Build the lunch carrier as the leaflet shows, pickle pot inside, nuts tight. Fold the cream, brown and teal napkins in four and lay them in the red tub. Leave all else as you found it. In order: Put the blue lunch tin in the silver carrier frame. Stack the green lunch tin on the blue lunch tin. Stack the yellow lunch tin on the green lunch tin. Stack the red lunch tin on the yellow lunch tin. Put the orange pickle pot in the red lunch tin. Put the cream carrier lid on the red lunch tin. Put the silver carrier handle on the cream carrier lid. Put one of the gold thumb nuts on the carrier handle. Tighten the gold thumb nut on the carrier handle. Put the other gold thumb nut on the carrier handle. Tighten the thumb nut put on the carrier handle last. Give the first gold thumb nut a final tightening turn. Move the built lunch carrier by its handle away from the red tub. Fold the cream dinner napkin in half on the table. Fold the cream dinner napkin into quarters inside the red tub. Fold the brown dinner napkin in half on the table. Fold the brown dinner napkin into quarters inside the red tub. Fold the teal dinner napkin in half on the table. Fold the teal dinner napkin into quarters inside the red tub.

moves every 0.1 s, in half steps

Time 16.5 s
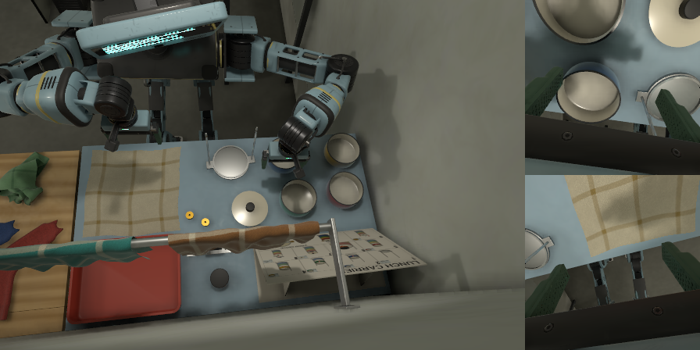C568 R435720359499600500400499494110e361681370 L542743355500600500400500495110e584705419

hold
E499490
E497465
E493431
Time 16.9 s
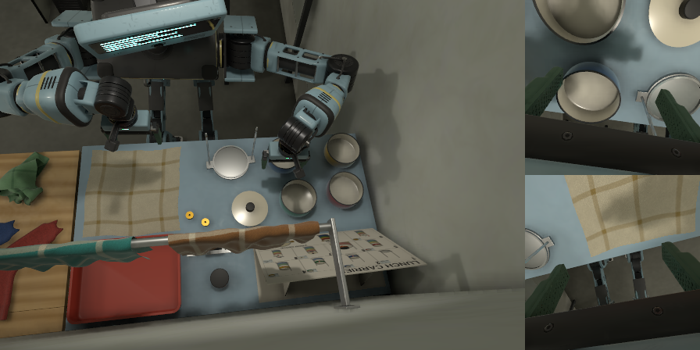C568 R435720359499600500400499494110e361681370 L542743355500600500400500495110e584705419

E491402
E489386
E489390
E491412
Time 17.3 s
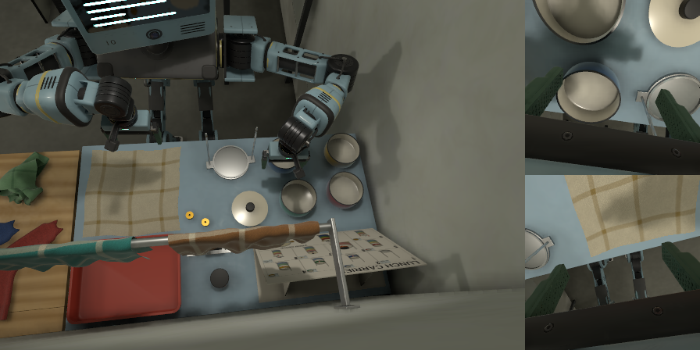C568 R435720359499600500400499494110e361681370 L542743355500600500400500495110e584705419

E495446
hold
hold
hold
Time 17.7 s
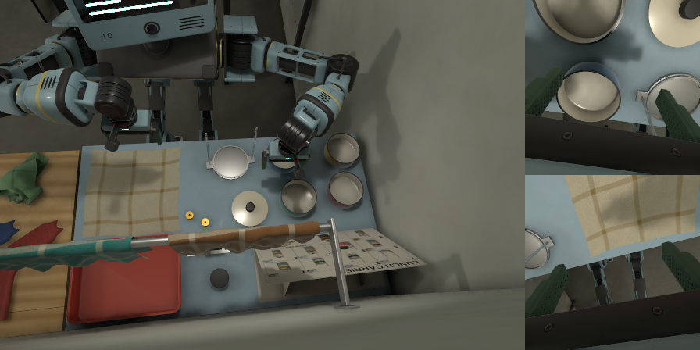C568 R435720359499600500400499494110e361681370 L542743355500600500400500495110e584705419

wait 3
E502503
E514520
E535549
E559584
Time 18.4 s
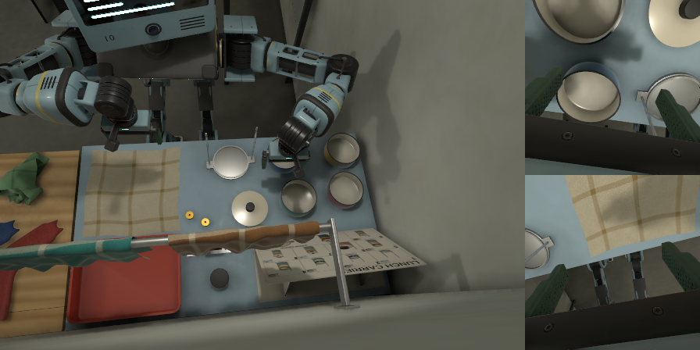C568 R435720359499600500400499494110e361681370 L542743355500600499400500495110e584705419

E578611
E589626
E588625
E577608
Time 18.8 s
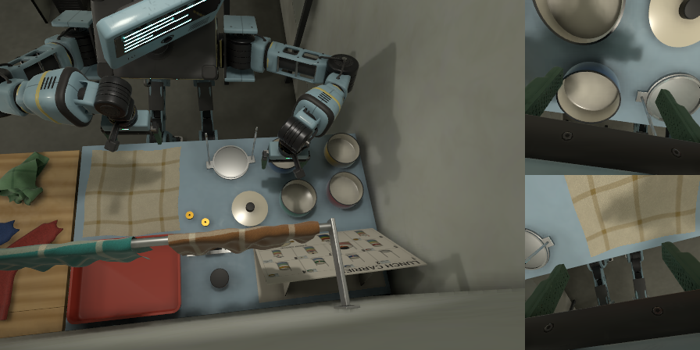C568 R435720359499600500400499494110e361681370 L542743355500600500400500495110e584705419

E555578
hold
hold
hold
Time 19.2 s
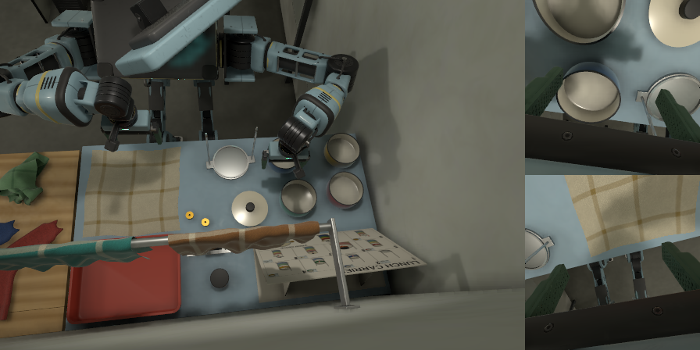C568 R435720359499600500400499494110e361681370 L542743355500600500400500495110e584705419

hold
hold
hold
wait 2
R500496500e501508494 L500502500
